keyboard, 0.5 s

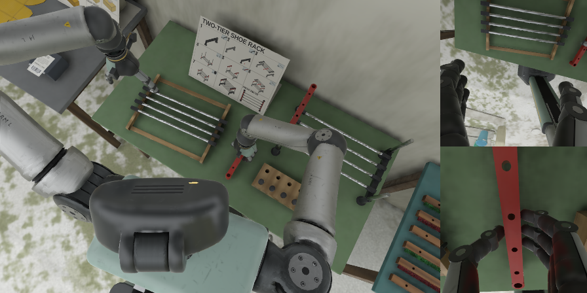R 87 1222 339, 0 100 0, 85 0 -53, 21, tips 0 -21 145, 23 18 147, 0 18 146, -23 18 146. L -285 817 462, -1 100 0, 93 0 -36, 126, tips 0 76 145, 23 -74 147, 0 -74 147, -23 -74 147. Base. Camera 1260, -1 96 29, 100 1 0

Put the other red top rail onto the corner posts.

R> x19 thumb 0 19 -9 index 0 -10 -4 middle 0 -9 -3 ring 0 -9 -4
